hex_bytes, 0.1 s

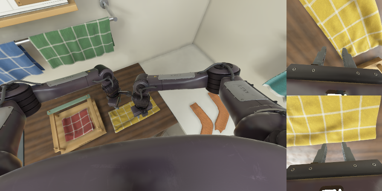R -8 679 253, 0 100 0, 88 0 47, 38. L -161 683 323, 0 100 0, -15 0 -99, 41. Base. Head -8 60. Camera 1526, 0 87 49, 100 0 0

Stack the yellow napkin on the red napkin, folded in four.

8017E380B800800800A6A8347C78027FD8028E3A71800800800800800
